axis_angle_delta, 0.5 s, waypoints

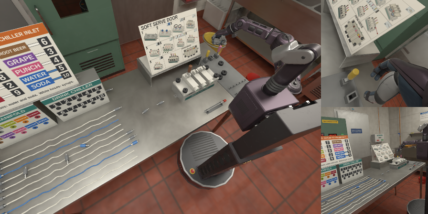R 630 -135 987, 0 1 -100, 70 71 0, 34, tips 13 16 104, 20 63 106, 5 63 106, -8 33 55, -18 33 50. Base. Camera -189 572 1703, 48 -18 -86, -29 -96 4

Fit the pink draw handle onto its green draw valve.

position: 2.2 -6.3 -2.6; rotation: -0.59 0.35 -0.73 0.7; gripper: 3.4; thumb: 0.0 0.0 0.0; index: 0.0 0.1 0.0; middle: 0.0 0.0 0.0; ring: 0.0 0.0 0.0; little: 0.1 0.0 0.0
base: 0.0 0.0 0.0
